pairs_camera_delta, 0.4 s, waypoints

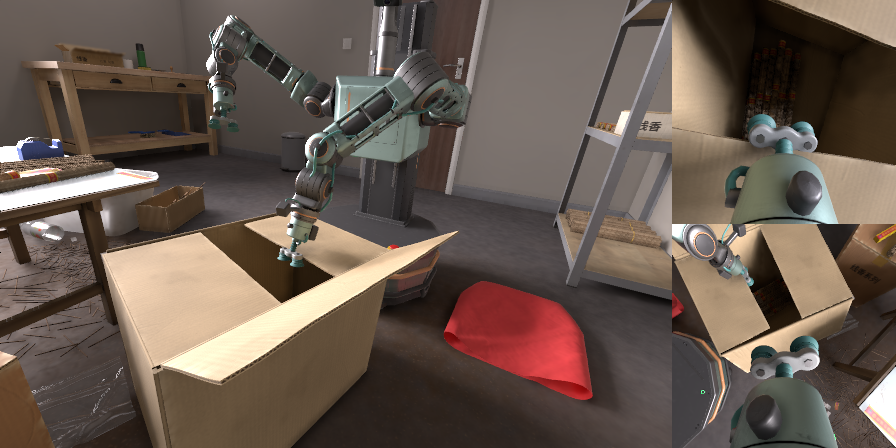R -301 -258 852, 8 98 -16, -84 -2 -55, 40. L -111 88 750, -32 94 10, -70 -30 65, 40. Camera 751, 5 -93 -37

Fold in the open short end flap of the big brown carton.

R: position x=+0 y=+2 z=+2 rotation rx=+0.0 ry=+0.5 rz=+0.2 | L: position x=+30 y=-9 z=+27 rotation rx=+0.1 ry=+0.3 rz=-0.1
